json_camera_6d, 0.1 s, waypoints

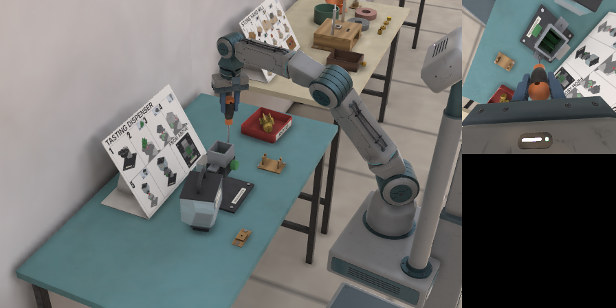R -5 -150 1992, -3 81 59, -96 14 -24, 32. Base. Camera 2092, 0 -82 -57
{"arm": {"position": [-0.005, -0.150, 1.992], "rotation": [0.279, 0.572, -0.771, -0.960, 0.144, -0.240], "gripper": 0.032}, "base": [0.000, 0.000, 0.000]}

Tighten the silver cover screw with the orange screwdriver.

{"arm": {"position": [-0.009, -0.148, 1.994], "rotation": [-0.638, 0.450, -0.625, -0.770, -0.373, 0.517], "gripper": 0.023}, "base": [0.000, 0.000, 0.000]}
